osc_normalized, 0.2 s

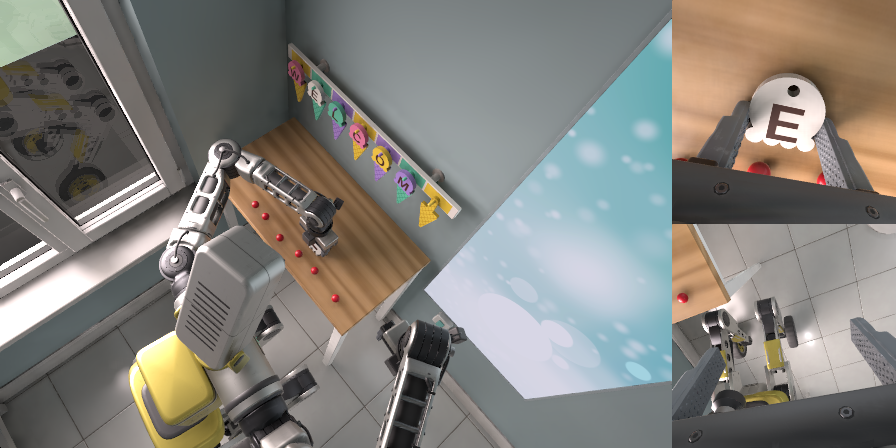R 330 -233 286, 0 0 -100, 0 -100 0, 110. L 392 158 12, 0 0 -100, 12 -99 0, 57. Base. Camera 98 -226 1178, 29 32 -90, 84 -54 8

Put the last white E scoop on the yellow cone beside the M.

[0.000, 0.000, 0.000, 0.000, 0.000, 0.000, -1.00, 0.001, -0.001, 0.021, 0.004, -0.007, 0.001, 0.15, 0.000, 0.000, 0.000]
